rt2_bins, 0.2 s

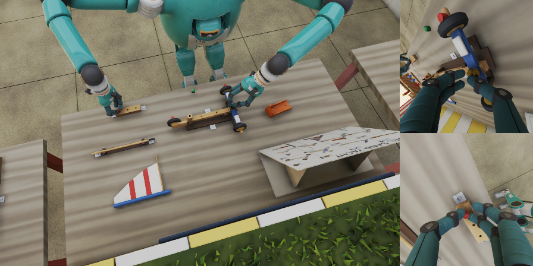R 376 -482 837, 0 1 -100, -90 43 0, 8, tips 0 -11 145, 12 19 147, -12 10 147. L 509 -6 890, 2 -58 -82, 51 71 -49, 3, tips 0 10 145, 12 -10 147, -12 -10 147. Base. Camera 940 -260 1715, -38 10 -92, 26 96 0

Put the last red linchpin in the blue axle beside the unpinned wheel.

0 129 128 139 128 128 128 255 128 128 128 128 128 128 128 128 128 128 128 128 128 128 128 224 128 128 128 128 128 128 128 128 128 128 128 128
